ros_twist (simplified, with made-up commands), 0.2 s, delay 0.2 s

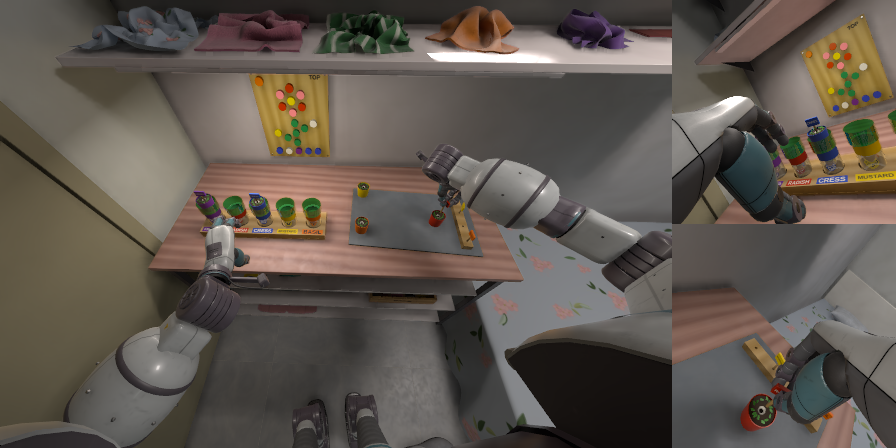R 623 -499 136, 1 -5 -100, 17 -98 5, 0, tips 22 47 153, 33 68 154, 9 68 154. L 514 217 193, 56 0 -83, -80 -26 -54, 80, tips 21 -8 153, 33 -107 154, 9 -108 155. Base. Head -8 53. Camera 122 -11 746, 60 -9 -80, -15 -99 0

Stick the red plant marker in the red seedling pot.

right_twist: {linear: {x: 0.000, y: 0.000, z: -0.079}, angular: {x: 0.00, y: 0.00, z: 0.00}}
right_gripper: {position: 0.000}
right_thumb: {thumb_x: 0.000, thumb_y: 0.000, thumb_z: 0.000}
right_index: {index_x: 0.000, index_y: 0.000, index_z: 0.000}
right_middle: {middle_x: 0.000, middle_y: 0.000, middle_z: 0.000}
left_twist: {linear: {x: 0.000, y: 0.000, z: 0.000}, angular: {x: 0.00, y: 0.00, z: 0.00}}
left_gripper: {position: 0.080}
left_thumb: {thumb_x: 0.000, thumb_y: 0.000, thumb_z: 0.000}
left_index: {index_x: 0.000, index_y: 0.000, index_z: 0.000}
left_middle: {middle_x: 0.000, middle_y: 0.000, middle_z: 0.000}
cmd_vel: {linear: {x: 0.000, y: 0.000}, angular: {z: 0.00}}
head: {pan: 0.00, tilt: 0.00}
